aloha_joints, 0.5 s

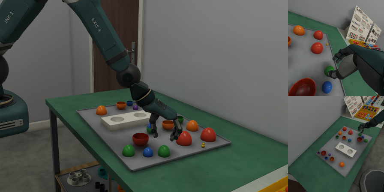R joints 41 30 119 -7 16, 482 -333 73, 14 10 -99, 59 -80 0, 39, tips 15 20 125, 24 74 126, 7 74 125. Torso joints 599. Base. Camera -111 -878 440, 65 71 -28, 75 -67 3
[0.711, 0.516, 2.081, -0.118, 0.282, 0.41, 0.015, 0.020, 0.125, 0.024, 0.074, 0.126, 0.007, 0.074, 0.125, 0.599, 0.000, 0.000, 0.000]

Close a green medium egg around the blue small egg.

[0.724, 0.537, 2.073, -0.129, 0.279, 0.46, 0.015, 0.016, 0.125, 0.024, 0.078, 0.126, 0.007, 0.078, 0.125, 0.599, 0.000, 0.000, 0.000]
